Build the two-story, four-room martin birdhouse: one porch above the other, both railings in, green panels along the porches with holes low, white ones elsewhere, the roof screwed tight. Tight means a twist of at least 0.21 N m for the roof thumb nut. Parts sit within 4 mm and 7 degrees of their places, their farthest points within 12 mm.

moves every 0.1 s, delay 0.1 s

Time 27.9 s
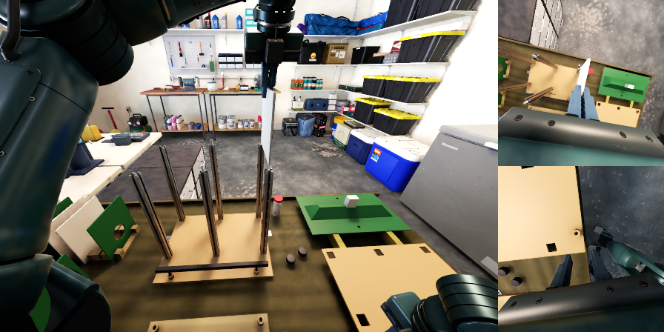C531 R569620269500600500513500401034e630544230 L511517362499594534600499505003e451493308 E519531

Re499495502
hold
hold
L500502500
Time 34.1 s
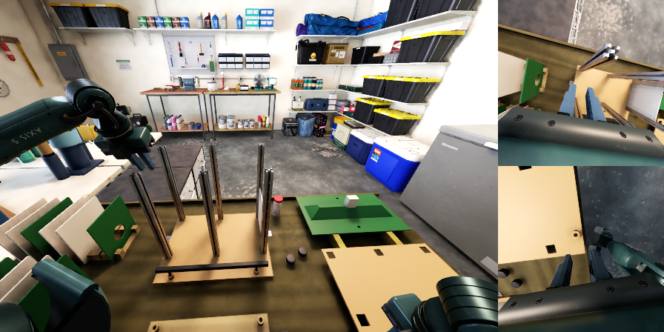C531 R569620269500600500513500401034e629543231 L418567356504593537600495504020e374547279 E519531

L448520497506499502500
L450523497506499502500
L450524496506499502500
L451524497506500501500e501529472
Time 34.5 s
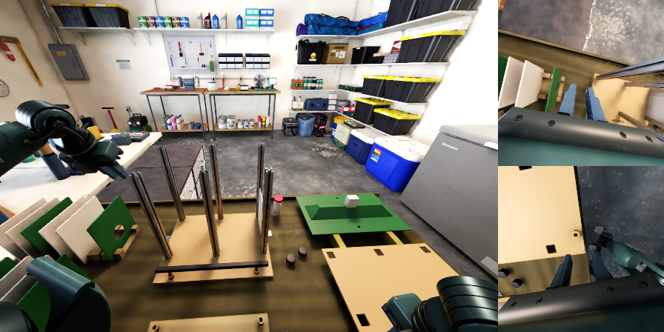C531 R569620269500600500514500401034e629543230 L396575355501589545600497505020e372561265 E519531

L450525497506500501500e503527475
L451524497506500502500e504523477
L451524497505499502500e504518480
L454523497505499502500e504514484
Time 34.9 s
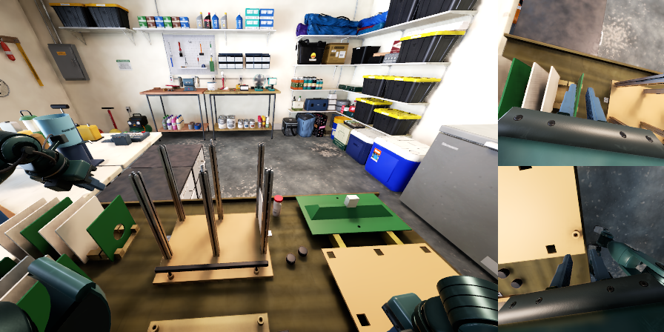C531 R569620269500600500513500401034e629543230 L375585354499585553600498505020e373571256 E519531

L460523497505500501500e504513487
L474522498503500501500e504510490
L489521499e503507493
L498513500
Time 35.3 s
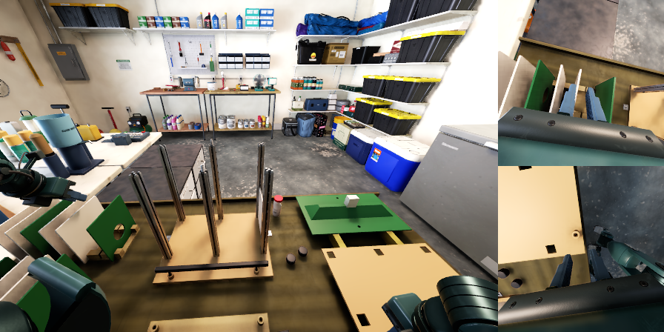C531 R569620269500600500514500401034e630543231 L361595353498582557600499505020e375575251 E519531

L500505500
hold
hold
L500508500501500500496
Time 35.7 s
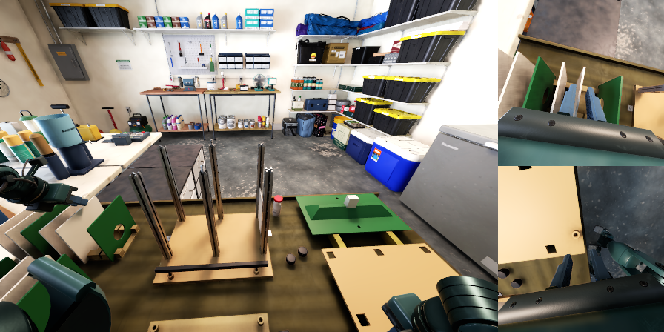C531 R569620269500600500513500401034e629543230 L361598353498582557600499505020e374575251 E519531

L500516500
L500520500
L501517500e503506497
L500510500
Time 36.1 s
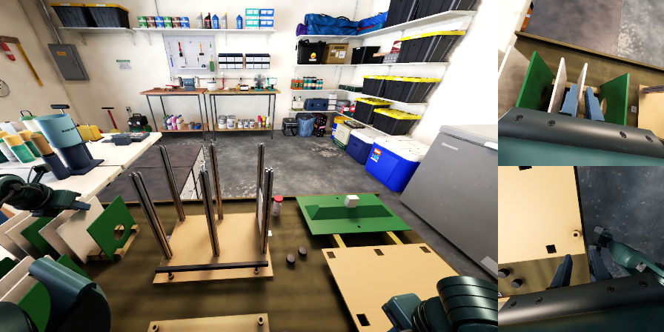C531 R569620269500600500514500401034e629543230 L361605353498582558600499505016e375577249 E519531

L500504500
hold
L500500500500499500484
hold
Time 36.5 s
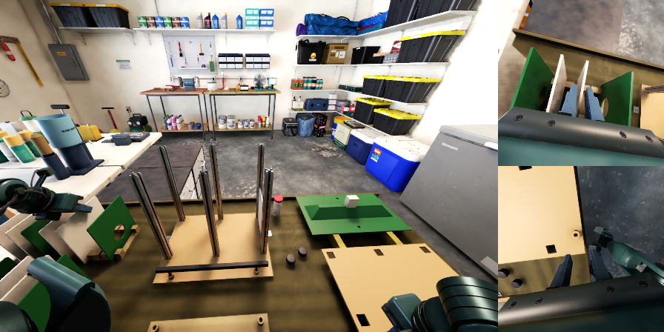C531 R569620269500600500513500401034e629543231 L361606353497582558600499506011e376578249 E519531

L500500500500500500500
hold
hold
hold
L500492500
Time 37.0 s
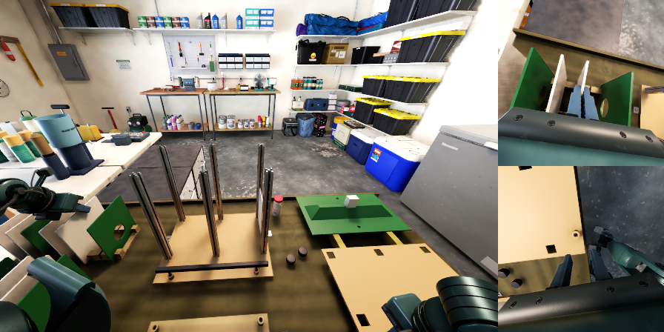C531 R569620269500600500514500401034e629543231 L361606353498582558600499506003e376578249 E519531

L500482500
L501470500e497493506
L503461500500501500500e496492509
L509453502500503500500e495488513
